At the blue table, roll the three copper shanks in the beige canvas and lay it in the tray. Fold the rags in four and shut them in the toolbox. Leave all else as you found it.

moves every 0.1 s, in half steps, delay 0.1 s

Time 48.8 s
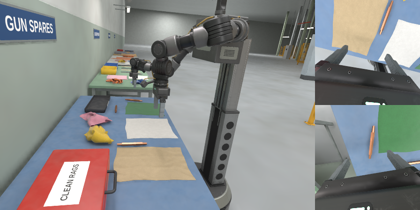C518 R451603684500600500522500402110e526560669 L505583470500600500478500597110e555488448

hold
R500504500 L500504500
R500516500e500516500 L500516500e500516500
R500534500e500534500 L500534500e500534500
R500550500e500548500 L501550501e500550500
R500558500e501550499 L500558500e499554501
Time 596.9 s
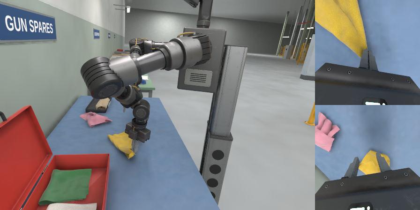C518 R461610527486599499599514508050e465515579 L479626451488599508584514447002e458530396

R490530435501492487500
R490532435501492487504
R489534434501494487500
R489528442501494490500
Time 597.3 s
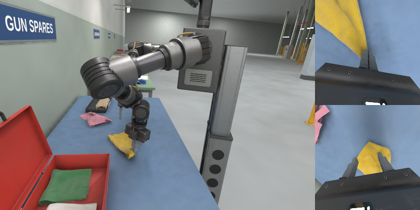C518 R458617512496600500599504513058e465521566 L479626451488599508584514447002e458530396

R492522456501496493500
R495512473500496497500
R498506487
hold
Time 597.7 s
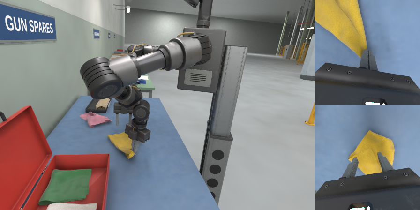C518 R457620506500600500599500516058e466523559 L479626451488599508584514447002e458530396

hold
hold
R507506498500496500492
R513516495500490500474
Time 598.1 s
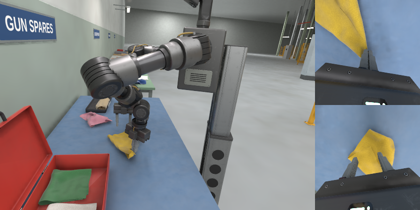C518 R457620506500600500599500516058e467523559 L479626451488599508584514447002e458530396

R520526494499482501500
R522534494499478504461
R520538494499476504500
R514540494499476504489e508534497
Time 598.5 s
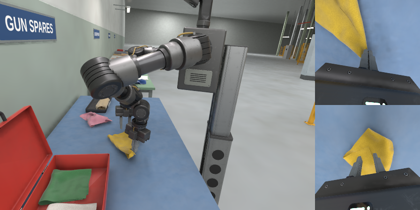C518 R461627504498600499595502530015e468527557 L479626451488599508584514447002e458530396

R506540497499484501500e510538501
R503542500
R499534501500498500500
R501526501
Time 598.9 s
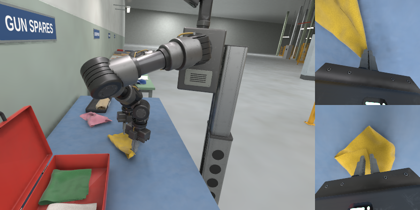C518 R462633504497600499593503537014e469534557 L479626451488599508584514447002e458530396

hold
R500504500
hold
hold
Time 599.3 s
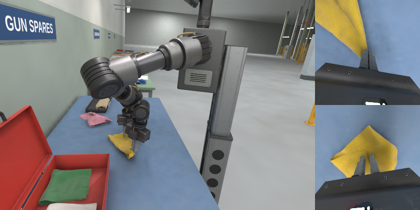C518 R462636504497600499593503537014e470535557 L479626451488599508584514447002e458530396

R500500500
R500502500
R500504500
R500506500
R501506501
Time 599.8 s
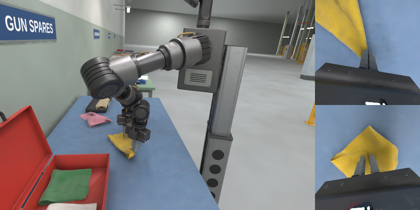C518 R462636504497600499593503537014e470536557 L479626451488599508584514447002e458530396

R501508501
R500508500500500500497
R500508500500500500510
R500508500501500499508
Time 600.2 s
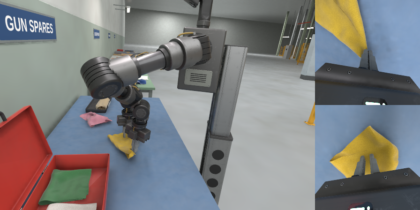C518 R462637504497600499593503537012e470536556 L479626451488599508584514447002e458530396

R501506501501500499514
hold
R501506501500500497515
hold
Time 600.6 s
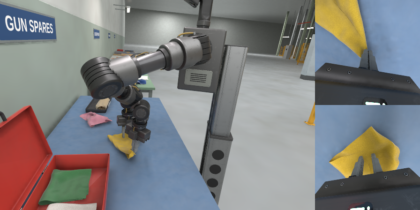C518 R462637504498600499593502537036e470536556 L479626451488599508584514447002e458530396

R503506500501500499508
hold
R503506500501500499509
hold
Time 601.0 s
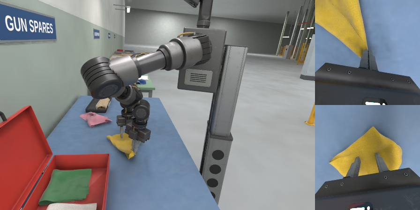C518 R462637504498600500593502537050e470536555 L479626451488599508584514447002e458530396

R503506500499500499508
hold
R500506500500500500508
R501506499501500499500
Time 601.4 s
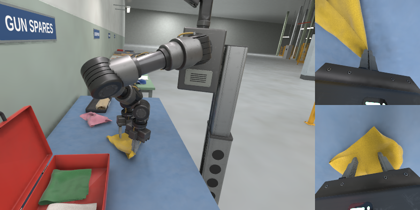C518 R462637504499600499593502537065e470536555 L479626451488599508584514447002e458530396

R503506500501500499509
hold
R500506500500500500508
hold
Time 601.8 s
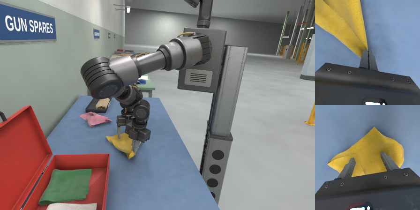C518 R462637504499600500593501537082e470536555 L479626451488599508584514447002e458530396

R501504499
R501500499
R501498499499500499508
R501502499
